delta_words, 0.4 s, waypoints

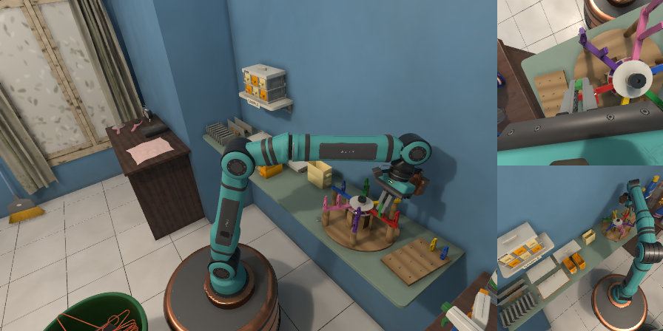R 385 688 707, -31 94 -14, -38 0 92, 9. Base. Camera 1718, -6 55 84, 99 11 0

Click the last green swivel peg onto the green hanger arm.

R left 14 up 24 away 71 ccw 44 close 9 B500500500
